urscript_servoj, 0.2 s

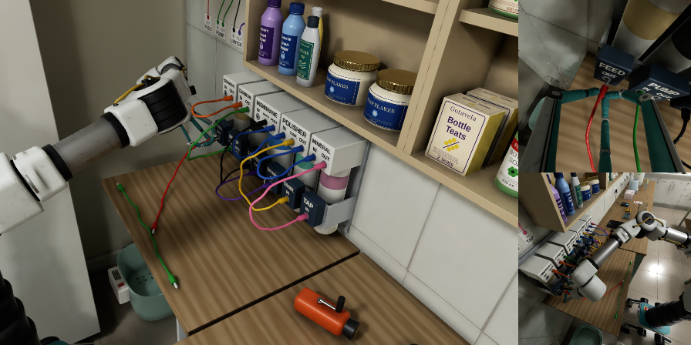R joints 112 -3 -108 68 -106 67 -2, 721 171 110, 63 0 -77, -13 -98 -11, 7, tips 0 -17 198, 3 5 196, -5 4 195. Torso joints 293. Base. Camera 126 -899 780, 51 67 -54, 82 -57 8
servoj([1.9605, -0.0482, -1.8822, 1.1917, -1.8456, 1.1748, -0.0409])
rq_move(245)
set_thumb([0.000, -0.017, 0.198])
set_index([0.003, 0.005, 0.196])
set_middle([-0.005, 0.004, 0.195])
set_torso([0.293])
set_base([0.000, 0.000, 0.0000])

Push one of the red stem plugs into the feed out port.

servoj([1.9514, -0.0517, -1.8806, 1.1624, -1.8427, 1.1650, -0.0655])
rq_move(231)
set_thumb([0.001, 0.008, 0.189])
set_index([-0.014, -0.007, 0.186])
set_middle([0.009, -0.018, 0.185])
set_base([0.000, 0.000, -0.0001])
